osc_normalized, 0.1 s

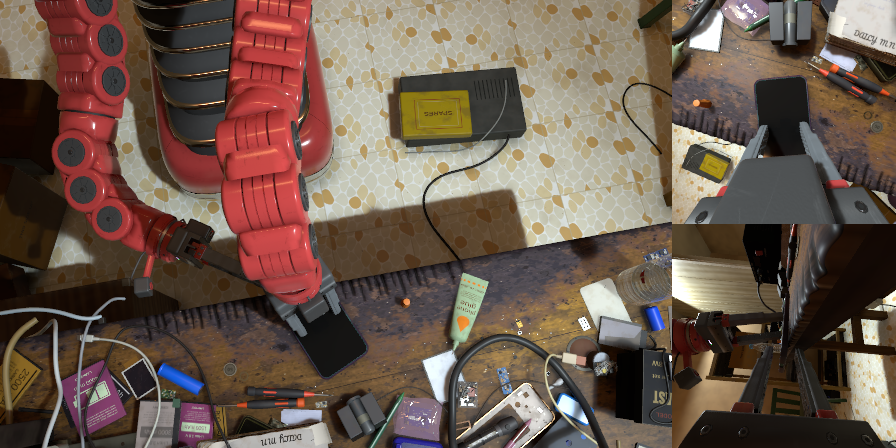R 629 38 5, 56 83 1, 1 1 -100, 31. L 699 110 23, 26 11 -96, 39 -92 0, 46. Camera 781 123 888, -24 4 -97, 18 98 0

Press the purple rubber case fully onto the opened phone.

[0.002, 0.005, -0.001, 0.000, 0.000, 0.000, 0.22, 0.000, 0.000, 0.000, 0.000, 0.000, 0.000, -0.14]
